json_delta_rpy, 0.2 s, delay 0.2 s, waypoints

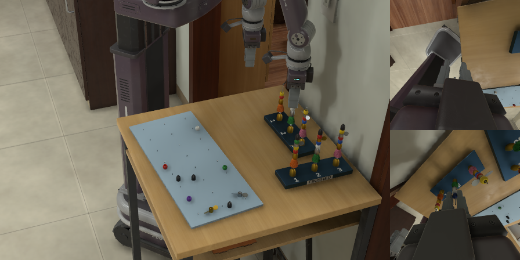R 476 -167 928, 0 0 -100, 33 -94 0, 13. L 256 24 907, -1 0 -100, 48 -88 -1, 26. Camera 889 -1619 1937, -36 71 -60, 89 46 1

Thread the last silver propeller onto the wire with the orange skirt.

{"right": {"position": {"x": 0.5, "y": -0.3, "z": -6.0}, "rotation": {"roll": 0.0, "pitch": -0.2, "yaw": 0.0}, "grip": 0.27}, "left": {"position": {"x": -0.1, "y": -0.6, "z": 0.1}, "rotation": {"roll": 0.0, "pitch": 0.0, "yaw": 0.8}}}
